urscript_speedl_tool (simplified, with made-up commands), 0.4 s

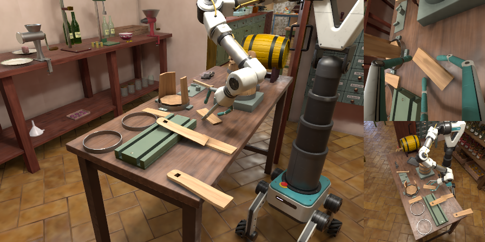R 124 482 1053, -29 70 65, 33 71 -62, 79, tips 0 -46 199, 40 23 199, -40 23 200. Base. Camera 517, 0 45 89, 100 0 0

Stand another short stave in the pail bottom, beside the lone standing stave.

speedl(in_tool([0.001, 0.049, -0.067, 0.21, -0.06, 0.07]), a=5)
rq_move(140)
set_thumb([0.000, 0.000, 0.000])
set_index([0.000, 0.000, 0.000])
set_middle([0.000, 0.000, 0.000])
set_base([0.000, 0.000, 0.000])
